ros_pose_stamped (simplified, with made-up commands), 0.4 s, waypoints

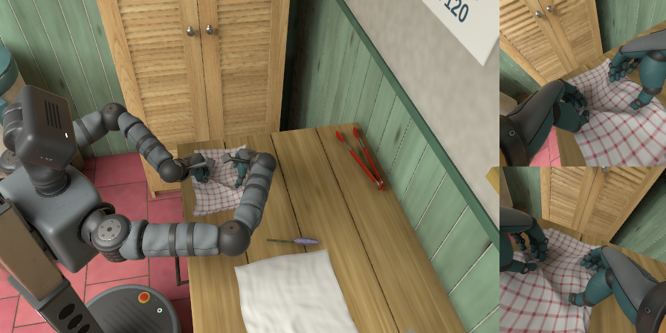R 501 -194 867, -15 28 -95, 77 63 7, 64, tips 16 4 124, 21 82 125, 4 83 125, -12 86 121, -27 85 109. L 427 -124 868, 26 -20 -95, -77 -64 -7, 11, tips 16 -38 120, 21 -63 123, 4 -66 124, -12 -77 121, -27 -68 109. Camera -163 -738 1879, 53 39 -75, 60 -80 0
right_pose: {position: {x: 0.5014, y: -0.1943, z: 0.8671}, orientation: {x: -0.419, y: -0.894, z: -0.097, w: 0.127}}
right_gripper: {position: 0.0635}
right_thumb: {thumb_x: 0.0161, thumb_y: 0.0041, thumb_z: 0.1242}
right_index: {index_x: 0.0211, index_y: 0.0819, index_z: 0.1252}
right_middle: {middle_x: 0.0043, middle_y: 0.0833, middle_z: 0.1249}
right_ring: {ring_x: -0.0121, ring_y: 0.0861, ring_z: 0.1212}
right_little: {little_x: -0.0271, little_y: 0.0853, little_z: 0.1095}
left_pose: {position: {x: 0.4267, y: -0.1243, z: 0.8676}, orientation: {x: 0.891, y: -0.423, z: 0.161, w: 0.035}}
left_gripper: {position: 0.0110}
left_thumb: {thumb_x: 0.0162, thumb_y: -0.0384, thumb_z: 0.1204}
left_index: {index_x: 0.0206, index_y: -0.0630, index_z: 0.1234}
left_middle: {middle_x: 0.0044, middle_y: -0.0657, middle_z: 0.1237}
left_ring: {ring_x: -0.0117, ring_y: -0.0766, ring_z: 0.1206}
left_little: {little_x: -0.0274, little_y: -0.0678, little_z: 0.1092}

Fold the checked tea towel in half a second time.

right_pose: {position: {x: 0.5004, y: -0.1945, z: 0.8629}, orientation: {x: -0.418, y: -0.894, z: -0.097, w: 0.128}}
right_gripper: {position: 0.0481}
right_thumb: {thumb_x: 0.0153, thumb_y: 0.0125, thumb_z: 0.1242}
right_index: {index_x: 0.0211, index_y: 0.0737, index_z: 0.1252}
right_middle: {middle_x: 0.0044, middle_y: 0.0750, middle_z: 0.1249}
right_ring: {ring_x: -0.0129, ring_y: 0.0791, ring_z: 0.1221}
right_little: {little_x: -0.0271, little_y: 0.0781, little_z: 0.1093}
left_pose: {position: {x: 0.4259, y: -0.1247, z: 0.8639}, orientation: {x: 0.891, y: -0.423, z: 0.158, w: 0.040}}
left_gripper: {position: 0.0000}
left_thumb: {thumb_x: 0.0166, thumb_y: -0.0469, thumb_z: 0.1190}
left_index: {index_x: 0.0206, index_y: -0.0558, index_z: 0.1225}
left_middle: {middle_x: 0.0044, middle_y: -0.0604, middle_z: 0.1234}
left_ring: {ring_x: -0.0126, ring_y: -0.0752, ring_z: 0.1212}
left_little: {little_x: -0.0275, little_y: -0.0622, little_z: 0.1093}
